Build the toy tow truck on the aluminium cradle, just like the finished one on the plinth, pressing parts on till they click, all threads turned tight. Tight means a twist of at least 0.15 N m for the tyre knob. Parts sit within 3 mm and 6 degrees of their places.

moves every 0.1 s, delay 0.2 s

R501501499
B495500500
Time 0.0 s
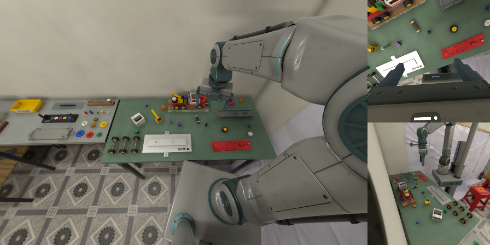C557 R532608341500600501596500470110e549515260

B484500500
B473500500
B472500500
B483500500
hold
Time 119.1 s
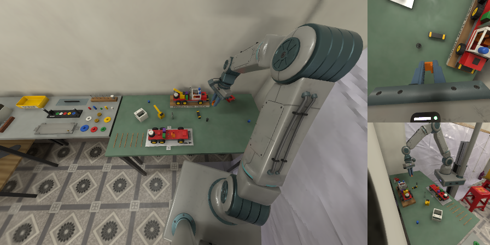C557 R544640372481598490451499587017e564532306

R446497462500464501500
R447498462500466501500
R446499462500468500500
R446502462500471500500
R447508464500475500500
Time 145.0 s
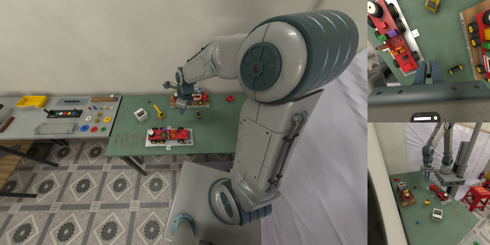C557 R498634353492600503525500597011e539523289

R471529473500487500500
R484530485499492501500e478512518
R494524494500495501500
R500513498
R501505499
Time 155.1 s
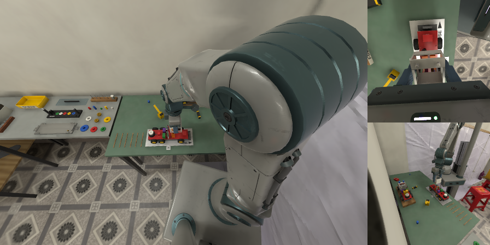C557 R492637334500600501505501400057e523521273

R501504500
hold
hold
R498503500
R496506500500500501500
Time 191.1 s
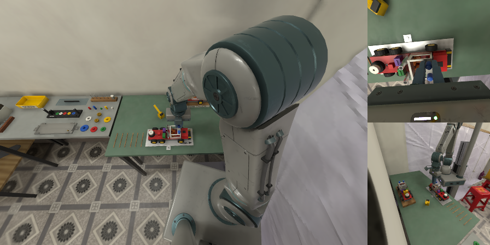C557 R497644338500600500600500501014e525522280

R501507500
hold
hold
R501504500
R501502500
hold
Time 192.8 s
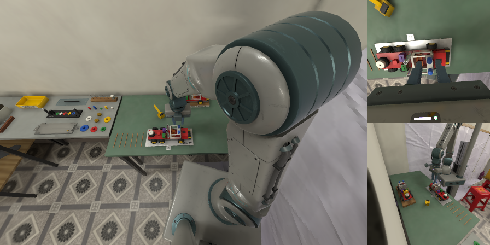C557 R496635339500600501600500505029e527521277

R467498536500476500500
R462507541500472500500
R461514543500470500500e461533543
R463519542500471500500e463536543
R469524534500476501500e469536539
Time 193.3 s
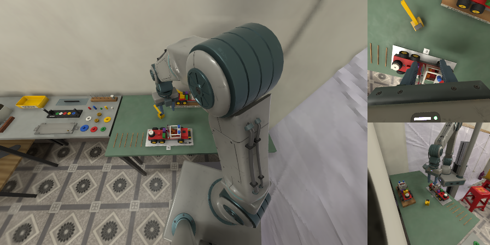C557 R480632357500600500590500544048e520526286

R477527527500482501500
R487524515501489501500
R494519507501494501500
R499510501
R501504500
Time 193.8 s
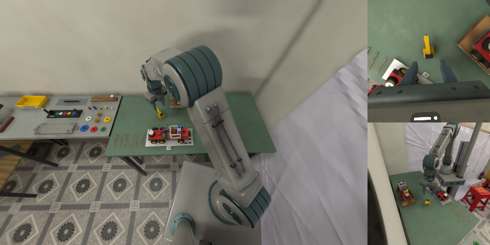C557 R467643371500600500570500571048e509540303

hold
hold
R502514500
R502528500
R501536500
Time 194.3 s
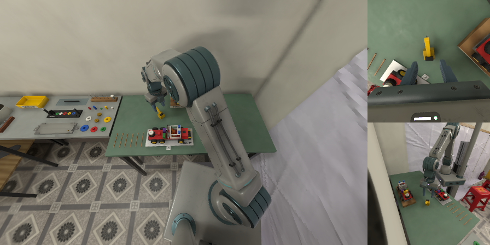C557 R467645371500600501569500572048e508541304

R501535500
R502530499
R502524499
R501515499
R501509500500500500460
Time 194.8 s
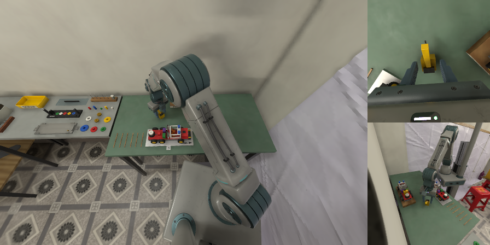C557 R467662371500600500570500572048e505548309

R501504500500500500460
R501502500500500500464
hold
R501500499500499500500
R501491498500498500500
R501478495500496500500
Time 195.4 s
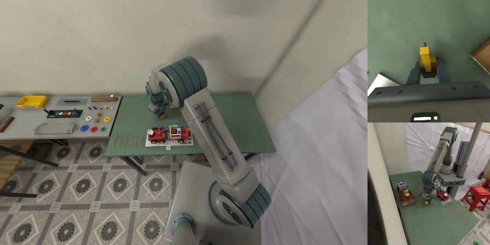C557 R467665371500600500570500572031e504550311

R502466484500488500500
R503461471500480500500
R504463458500473500500
R504470450500469500500
R504478445500467500500e511477469
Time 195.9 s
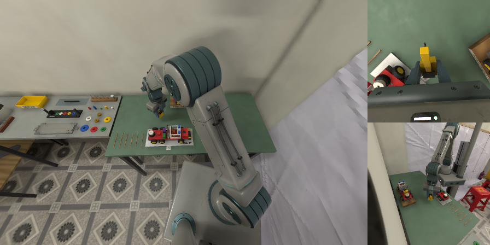C557 R468651363500600501553500585031e509541304

R504484444500469500500
R504493453499477500500
R504502467499485499500
R502511481499491499500
R501514489500495500500
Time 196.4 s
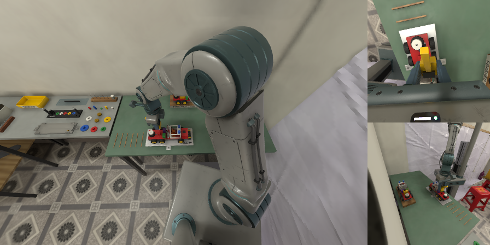C557 R469642337500600501506499600031e519527288

R501516495
R501515499500499501500
R501511500
hold
hold
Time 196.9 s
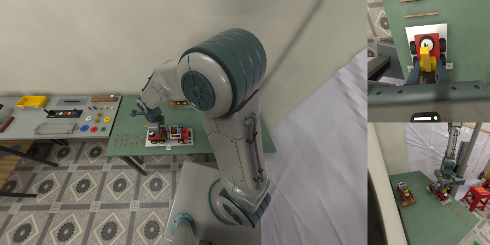C557 R469649333500600500498500600031e517528288

hold
R501502500
R501503500
R501505499
R501507499
R501508499
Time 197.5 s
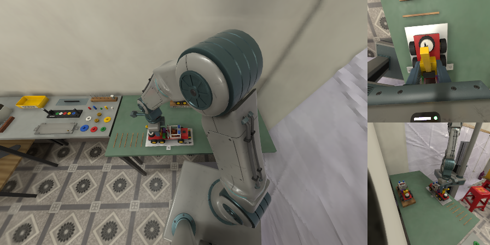C557 R469650333500600500499500600031e517528289

R501509500
R501510500
R501510500
R501509500
R501511500
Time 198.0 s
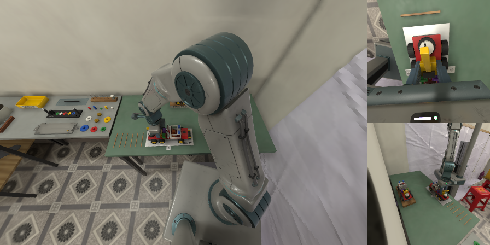C557 R469654333500600500499500600031e515530291

hold
R501512500
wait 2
R501507500
R501503500
R501501500
R501501500500500500517
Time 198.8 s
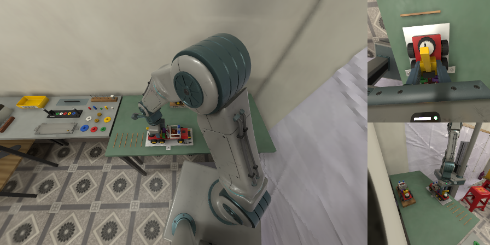C557 R468654334500600500498500600031e514530291

hold
hold
hold
R502498499
R501488500
R501476500
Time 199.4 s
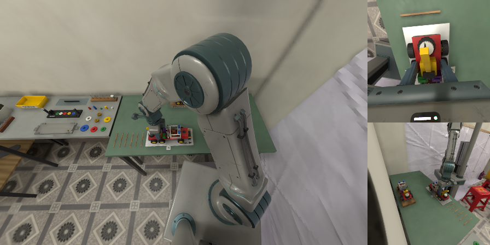C557 R469654333500600500499500600048e515530291

R501461500
R501452499500500500522
R501449499
R501453500
R502463500
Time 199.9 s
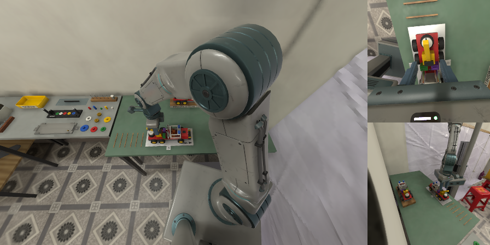C557 R469639333500600500499500600053e521525284

R502473500
R501486500
hold
hold
hold
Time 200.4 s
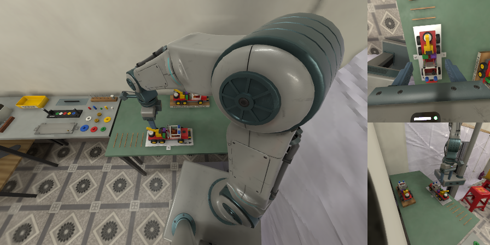C557 R469622333500600500499500600070e528521278

hold
hold
hold
hold
hold
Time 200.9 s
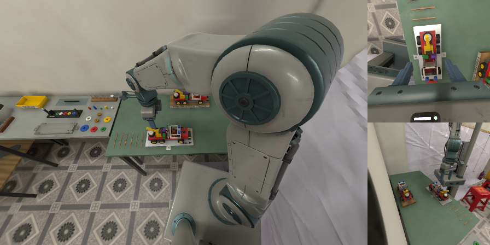C557 R469622333500600500499500600070e528521278

hold
hold
hold
hold
hold
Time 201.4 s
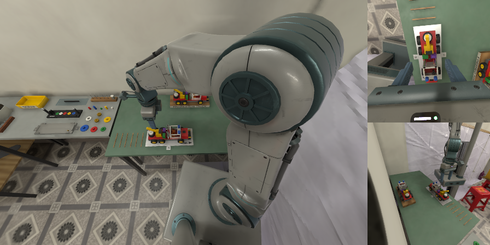C557 R469622333500600500499500600070e528521278

done
